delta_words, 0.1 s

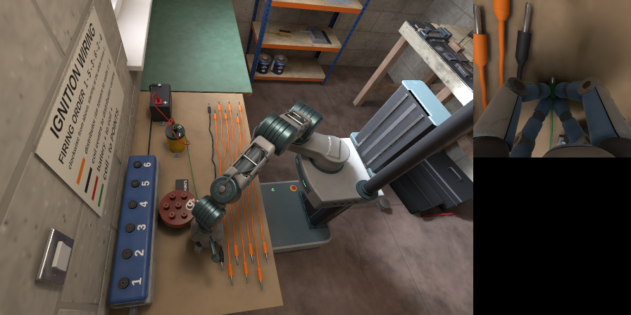R 10 878 225, 0 100 0, -89 0 45, 11, tips 0 -17 157, 18 0 157, 0 13 157, -12 0 156. Base. Camera 1715, 11 83 55, 99 -14 0

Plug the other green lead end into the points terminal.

R right 6 up 13 away 3 tipnear 1 ccw 4 tipleft 2 close 11t500503498i494500498m500494497r506500497 B500500500
